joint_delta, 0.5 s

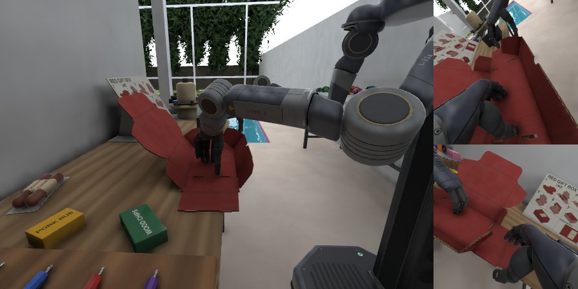R joints 24 18 -14 99 28 -75 -10, 534 -200 828, 11 26 -96, 98 13 15, 70, tips 15 4 124, 21 89 125, 4 89 125, -12 90 122, -28 92 108. L joints 22 58 -66 61 76 -67 -48, 574 49 798, 0 1 -100, -29 96 1, 70, tips 15 -4 125, 21 -90 125, 4 -89 125, -12 -90 122, -28 -92 108. Torso joints 527. Base. Camera 522 658 1064, 7 -95 -32, -100 -7 -1

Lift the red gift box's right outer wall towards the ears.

R518127513660420811340499t501500500i500500500m500501500r500500500l500500501 L490502496484496500501505t500499500i500500500m498491502r500500500l500500500 B500500500
